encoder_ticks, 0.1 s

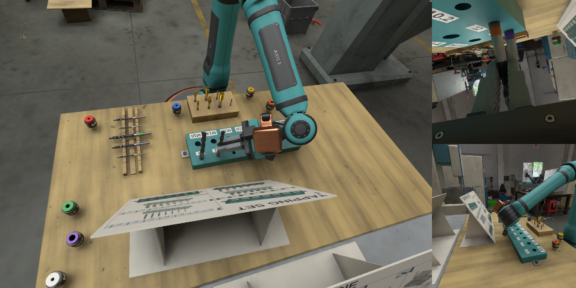R joints 3 -5 125 -57 94 126, 464 -208 84, -38 -82 -44, 91 -42 0, 10. Camera 751 -438 627, -46 33 -83, 45 89 11
2083,1986,3473,1402,3121,3485,10

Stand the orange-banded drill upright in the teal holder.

2082,1988,3474,1401,3120,3488,0
